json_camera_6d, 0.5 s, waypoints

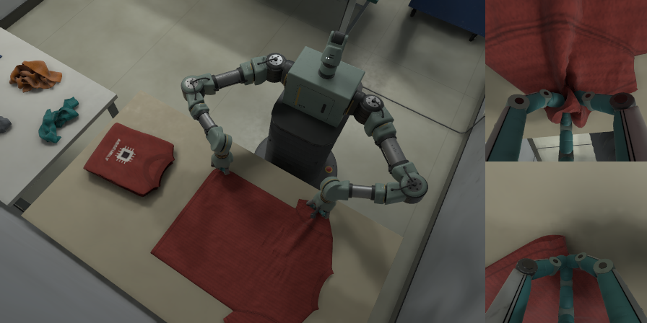R -89 33 1620, -2 45 89, 100 5 0, 0, tips 0 -6 143, 6 3 143, -5 3 143. L 340 209 1573, -1 44 90, -99 -16 6, 12, tips 0 19 140, 10 -6 137, -10 -6 137. Base. Camera 1506, 2 -44 -90
{"right": {"position": [-0.089, 0.033, 1.620], "rotation": [0.042, -0.892, 0.450, 0.999, 0.045, -0.003], "gripper": 0.000, "thumb": [0.000, -0.006, 0.143], "index": [0.006, 0.003, 0.143], "middle": [-0.005, 0.003, 0.143]}, "left": {"position": [0.340, 0.209, 1.573], "rotation": [-0.168, 0.883, -0.438, -0.986, -0.157, 0.061], "gripper": 0.012, "thumb": [0.000, 0.019, 0.140], "index": [0.010, -0.006, 0.137], "middle": [-0.010, -0.006, 0.137]}, "base": [0.000, 0.000, 0.000]}

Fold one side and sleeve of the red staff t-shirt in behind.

{"right": {"position": [-0.089, 0.032, 1.620], "rotation": [0.042, -0.892, 0.450, 0.999, 0.045, -0.003], "gripper": 0.000, "thumb": [0.000, -0.006, 0.147], "index": [0.005, 0.003, 0.147], "middle": [-0.006, 0.003, 0.146]}, "left": {"position": [0.340, 0.209, 1.572], "rotation": [-0.168, 0.883, -0.439, -0.986, -0.157, 0.060], "gripper": 0.061, "thumb": [0.000, 0.039, 0.146], "index": [0.036, -0.021, 0.146], "middle": [-0.032, -0.019, 0.147]}, "base": [0.000, 0.000, 0.000]}
